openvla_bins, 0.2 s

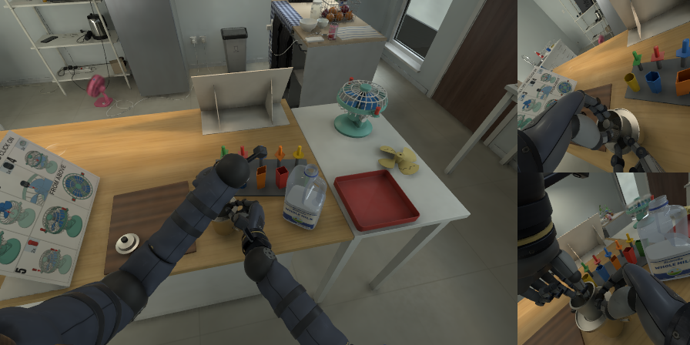R -76 99 727, -72 -13 68, 61 -59 53, 2, tips 15 34 124, 16 57 126, 7 45 63, -10 43 56, -22 42 51. L -116 64 725, 1 67 74, 71 52 -48, 22, tips 15 -28 124, 24 -66 126, 6 -65 125, -10 -40 66, -21 -39 59. Base. Head 10 48. Camera 1621, 0 -67 -74

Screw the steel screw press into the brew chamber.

128 128 128 128 128 128 1 128 128 128 128 128 128 128 128 128 128 128 128 128 128 128 128 128 128 128 127 127 60 128 128 128 128 128 128 128 128 128 128 128 128 128 128 128 128 128 128 128 128
